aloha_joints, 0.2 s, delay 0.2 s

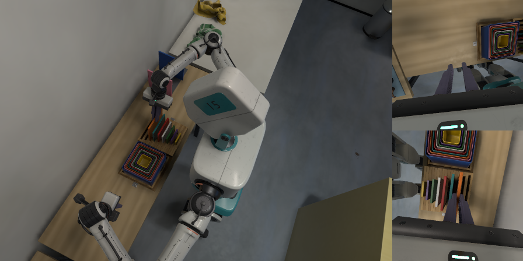R joints 105 41 -99 112 105 -74 -19, 413 -96 1018, 1 23 -97, 100 -3 0, 7. L joints 90 85 -67 115 111 -104 35, 345 365 1088, 0 -21 -98, 0 -98 21, 24. Torso joints 399. Base. Camera 94 427 2172, 9 -43 -90, -91 -39 10
[1.574, 1.482, -1.174, 1.999, 1.930, -1.817, 0.605, 0.19, 1.834, 0.719, -1.730, 1.960, 1.832, -1.290, -0.336, 0.05, 0.399, 0.000, 0.000, 0.000]

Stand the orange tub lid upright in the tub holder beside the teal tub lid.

[1.572, 1.484, -1.175, 2.001, 1.928, -1.813, 0.604, 0.19, 1.821, 0.684, -1.766, 1.939, 1.817, -1.274, -0.330, 0.00, 0.400, 0.000, 0.000, 0.000]
